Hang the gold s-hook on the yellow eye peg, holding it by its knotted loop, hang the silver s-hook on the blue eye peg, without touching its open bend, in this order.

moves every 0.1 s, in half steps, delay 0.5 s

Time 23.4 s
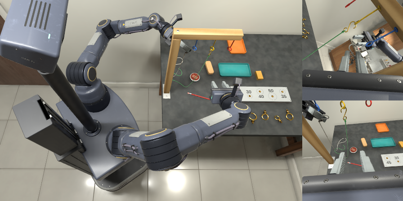C564 R578686363501553585600499499034e511631280 L553683405564501423455420461013e447716468

hold
hold
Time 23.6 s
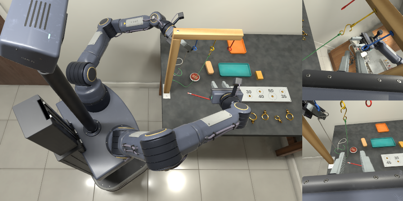C564 R578686363501553585600499499034e511631280 L553681404564501424455420461013e448714468

hold
hold
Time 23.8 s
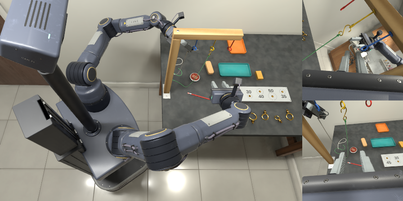C564 R578686363501553585600499499034e511631280 L553681404565501424455420461013e448714468

hold
hold
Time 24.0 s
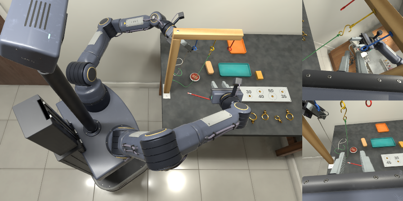C564 R578686363501553585600499499034e511631280 L553681404565501424455420461013e448714468

hold
hold
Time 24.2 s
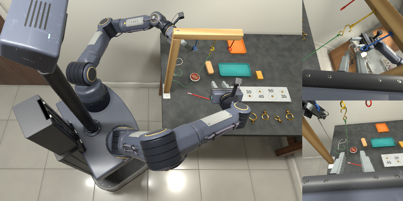C564 R578686363501553585600499499034e511631280 L553681404565501424455420461013e448714468

hold
hold
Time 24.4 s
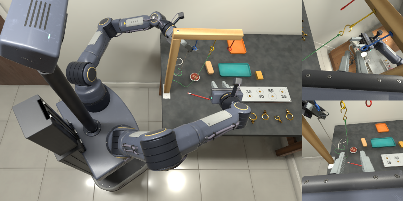C564 R578686363501553585600499499034e511631280 L553681404565501424455420461013e448714468

L496490498
L496482498
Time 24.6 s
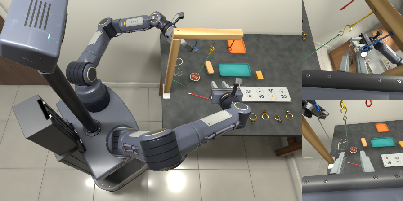C564 R578686363501553585600499499034e511631280 L553681404565501424455420461013e448714468

L496480496500500498500
L494484496
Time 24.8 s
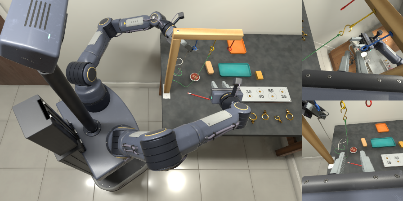C564 R578686363501553585600499499034e511631280 L553681404565501424455420461013e448714468

L492488494500500500500
L490492494
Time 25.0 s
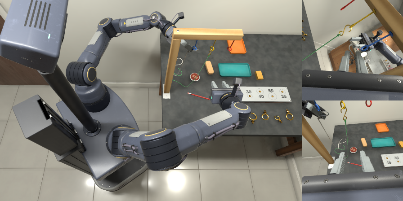C564 R578686363501553585600499499034e511631280 L553681404565501424455420461013e448714468

L488496493500502496500
L488498495501502488500
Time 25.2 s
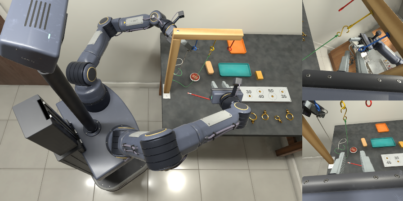C564 R578686363501553585600499499034e511631280 L553678403565501424454420461013e448712468

L490500497501504480500
L492502498503506474500
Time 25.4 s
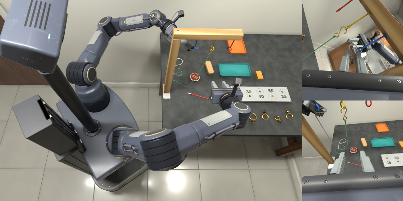C564 R578686363501553585600499499034e511631280 L553677403565501424454420461013e448712468

L496504500504506470500
L498504500504508468500
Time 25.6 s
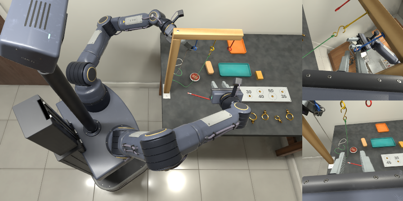C564 R578686363501553585600499499034e511631280 L552677402564500423453421461013e447712468

L500504500506508466500
L500504500506508464500
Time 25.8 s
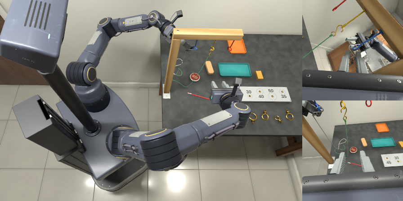C564 R578686363501553585600499499034e511631280 L551677402563496423447424461013e448716467

L500504500506508464500
L502504500504508466500
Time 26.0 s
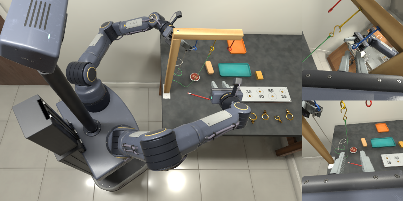C564 R578686363501553585600499499034e511631280 L550678402561491421439431461013e450723466

L502502500506506466500
L502504500506506464500
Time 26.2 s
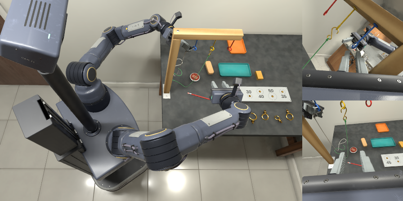C564 R578686363501553585600499499034e511631280 L551678402557485419430440462013e453729463

L502506500506508466500
L502508500506508468500
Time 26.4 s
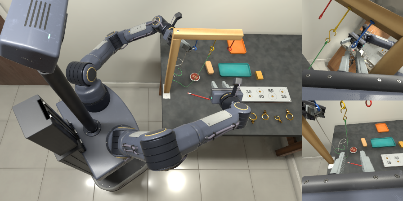C564 R578686363501553585600499499034e511631280 L551679402552480417421451463013e456735459

L502504500505504480500
hold
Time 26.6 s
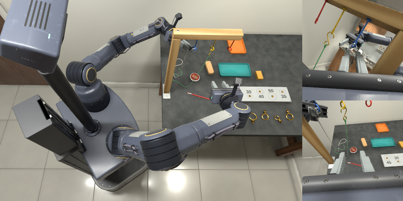C564 R578686363501553585600499499034e511631280 L551679403547475415415462464013e460739456

hold
hold
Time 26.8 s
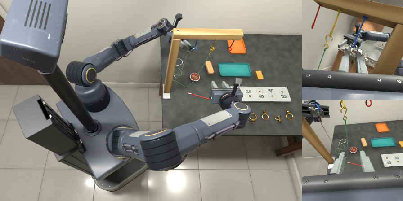C564 R578686363501553585600499499034e511631280 L552680403541472413410474465013e463742453

hold
hold
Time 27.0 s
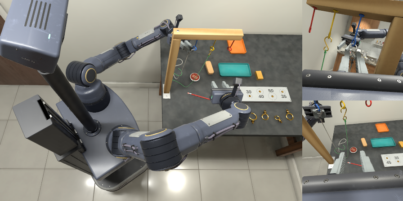C564 R578686363501553585600499499034e511631280 L552681403537470412407482467013e466743451

L496496500
hold
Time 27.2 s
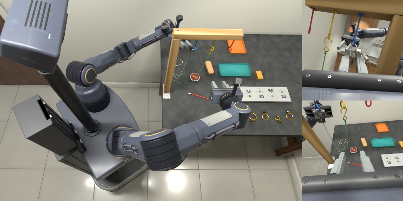C564 R578686363501553585600499499034e511631280 L552681403537470412407483467013e466742451

hold
hold
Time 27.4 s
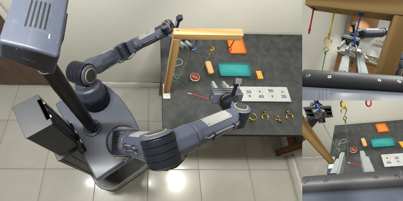C564 R578686363501553585600499499034e511631280 L552681403537470412407483467013e466742451

L498498500500500498500
hold
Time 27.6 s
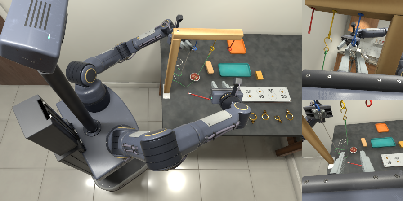C564 R578686363501553585600499499034e511631280 L552681403537470412407483467013e466742451

L498498498500500500516
hold
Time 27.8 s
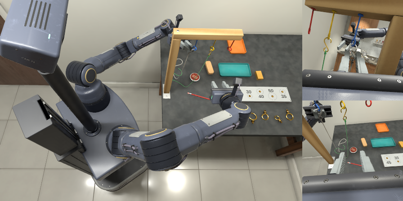C564 R578686363501553585600499499034e511631280 L552681403537470412407482467013e466742451

hold
hold
hold
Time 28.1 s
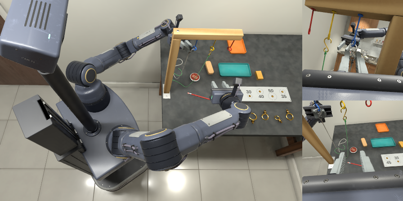C564 R578686363501553585600499499034e511631280 L552681403537470412407483467013e466742451

hold
L496502508
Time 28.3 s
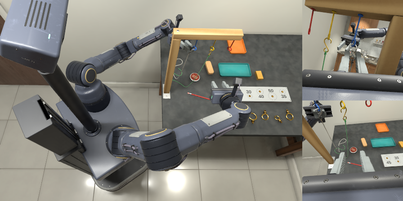C564 R578686363501553585600499499034e511631280 L552680403537470412407483467013e466742451

L491508520
L488514537502502500540
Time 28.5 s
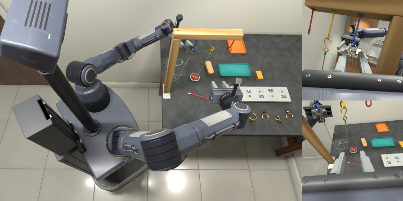C564 R578686363501553585600499499034e511631280 L552680403537470412407483467029e466742451

L489520556506504498500
L495520560514508497500
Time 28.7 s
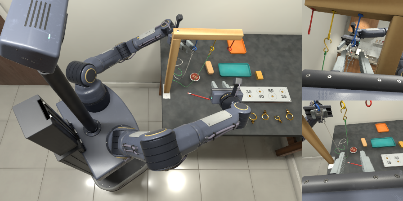C564 R578686363501553585600499499034e511631280 L552680403537470412407483467029e466742451

L503516556524514497500
L512508547530518498500
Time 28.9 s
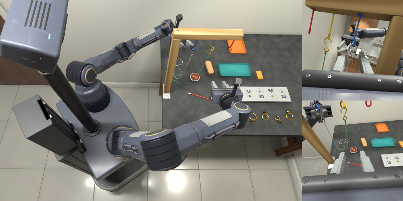C564 R578686363501553585600499499034e511631280 L552681404537470412407483467029e465743451

L514506543532518498500
L512506535528516497500
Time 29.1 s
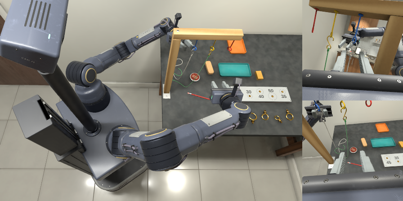C564 R578686363501553585600499499034e511631280 L551684410536472411407484467029e464742452

L509502528522512497500
L503502516514506499500
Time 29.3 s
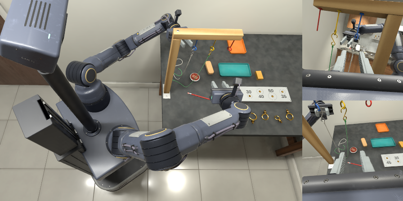C564 R578686363501553585600499499034e511631280 L551686417531479407405487471042e466736454

hold
hold
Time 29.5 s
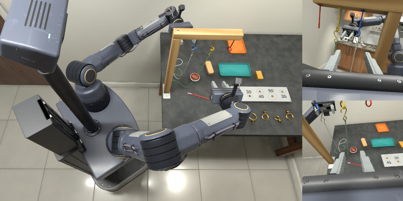C564 R578686363501553585600499499034e511631280 L553687421525490404403491476069e471726454

L498498498
hold
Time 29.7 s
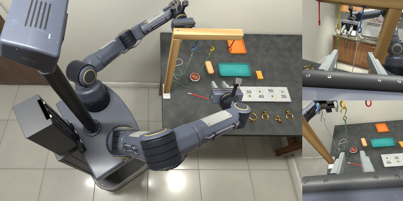C564 R578686363501553585600499499034e511631280 L554687425520497402402494480069e475717453

hold
hold
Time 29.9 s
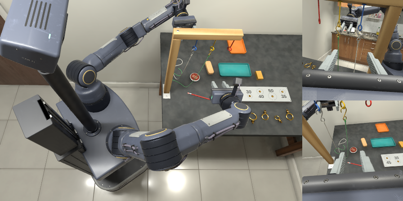C564 R578686363501553585600499499034e511631280 L554687426519500402402495481069e476715453

hold
hold
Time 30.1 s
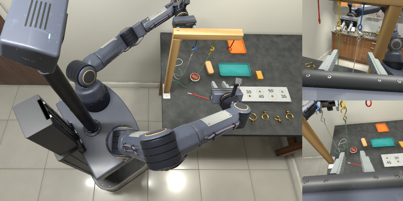C564 R578686363501553585600499499034e511631280 L554687426519500402402495481069e476715453

hold
hold
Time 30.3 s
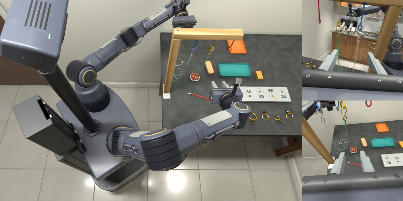C564 R578686363501553585600499499034e511631280 L554687426519500402402494481069e476715453

hold
hold
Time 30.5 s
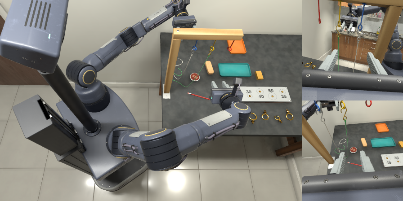C564 R578686363501553585600499499034e511631280 L554687426519500402402494481069e476715453

hold
hold
